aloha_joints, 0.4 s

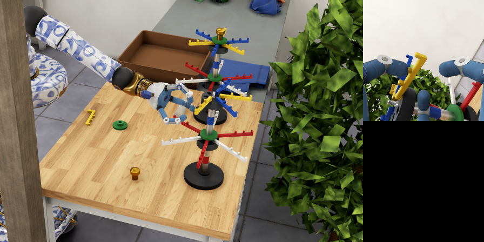R joints 49 57 46 83 -3 -33 148, 807 -259 320, 97 -24 -9, -8 7 -99, 45, tips 0 -30 133, 26 15 133, -27 16 132. Torso joints 588. Base. Camera 1071 -1540 1132, -19 82 -55, 96 27 7
[0.864, 0.999, 0.803, 1.454, -0.054, -0.571, 2.576, 0.32, 0.000, -0.030, 0.133, 0.026, 0.015, 0.133, -0.027, 0.016, 0.132, 0.588, 0.000, 0.000, 0.000]

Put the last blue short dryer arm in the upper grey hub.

[0.965, 0.797, 0.881, 1.793, 0.108, -0.654, 2.621, 0.32, 0.000, -0.031, 0.133, 0.026, 0.015, 0.133, -0.026, 0.016, 0.132, 0.588, 0.000, 0.000, 0.000]
